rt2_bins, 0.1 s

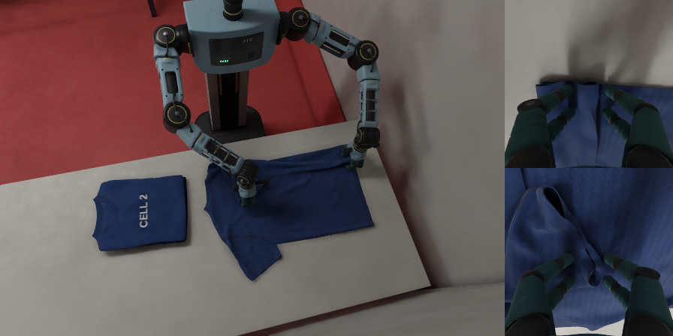R 571 -51 25, 10 0 -100, 100 0 10, 42, tips 19 -29 131, 19 29 131, -19 29 131, -19 -29 131. L 501 423 24, 0 0 -100, 100 0 0, 42, tips 19 29 131, 19 -29 131, -19 -29 131, -19 29 131. Base. Camera 966 -187 1362, -36 13 -93, 22 97 5

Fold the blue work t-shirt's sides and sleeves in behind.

0 128 128 128 128 128 128 160 128 128 128 128 128 128 128 128 128 128 128 128 128 128 128 128 128 128 159 128 128 128 128 128 128 128 128 128 128 128 128 128 128 128
